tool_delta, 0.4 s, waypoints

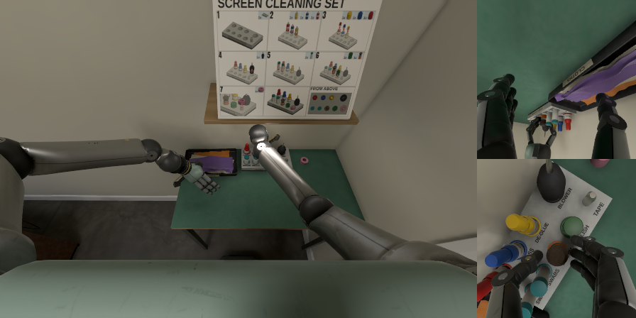R 143 715 516, 27 95 17, 57 -1 -82, 44, tips 0 -31 145, 23 30 147, 0 30 146, -23 30 147. L -148 690 389, 39 89 23, -52 1 85, 126, tips 0 75 145, 23 -74 147, 0 -74 147, -23 -74 147. Base. Head 0 54. Camera 784, 0 81 58, 100 0 0

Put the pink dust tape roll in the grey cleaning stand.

R511505469501505500509t500495500i500505500m500505500r500505500 L500500500500500500500t500500500i500500500m500501500r500500500 B500500500
